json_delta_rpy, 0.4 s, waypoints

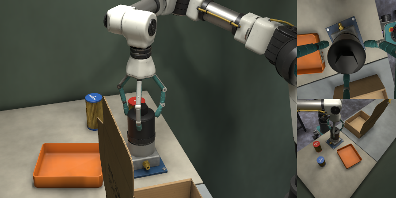R 502 -158 984, 0 0 -100, -72 70 0, 89, tips 0 -51 199, 44 25 199, -44 25 199. Base. Camera 673 1050 1739, -14 -86 -49, -99 16 0

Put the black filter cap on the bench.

{"arm": {"position": {"x": -0.1, "y": 0.0, "z": 0.4}, "rotation": {"roll": 0.0, "pitch": 0.1, "yaw": -43.8}, "grip": 0.46, "thumb": {"thumb_x": 0.0, "thumb_y": 5.0, "thumb_z": 0.0}, "index": {"index_x": -5.0, "index_y": -2.0, "index_z": 0.0}, "middle": {"middle_x": 4.0, "middle_y": -3.0, "middle_z": 0.0}}, "base": {"forward": 0.1, "left": -0.1, "turn_left": 0.0}}
